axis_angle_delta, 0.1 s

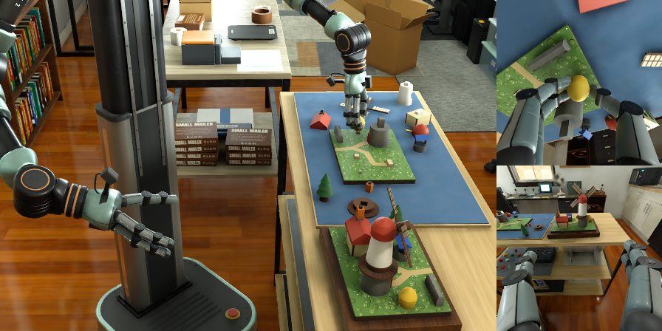R 461 -327 190, 65 70 -29, 74 -67 3, 126, tips 0 -75 146, 12 74 147, -12 74 147. L 334 431 65, 17 4 -98, -27 96 0, 24, tips 0 21 145, 12 -20 146, -12 -20 147. Base. Camera 1187 -832 862, -60 59 -53, 70 72 0

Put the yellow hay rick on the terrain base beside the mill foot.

right position: 0.0 0.0 0.0
left position: -0.1 0.2 -0.4; gripper: 1.0; thumb: 0.0 -1.2 -0.5; index: 0.0 1.0 -0.3; middle: 0.0 1.2 -0.4
base: 0.0 0.0 0.0
